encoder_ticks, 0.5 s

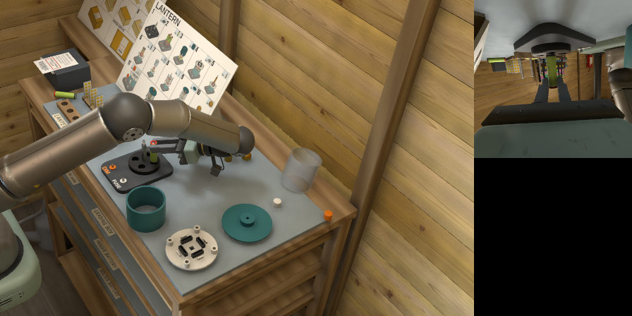R joints 21 55 19 76 29 110 38, 509 47 99, -68 68 -28, -71 -71 0, 17. Torso joints 516. Camera -62 -975 1100, 48 58 -66, 81 -58 8
2284,2674,2262,2913,2384,3298,2485,17,516

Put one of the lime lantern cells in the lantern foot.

2284,2687,2261,2912,2381,3291,2475,10,516
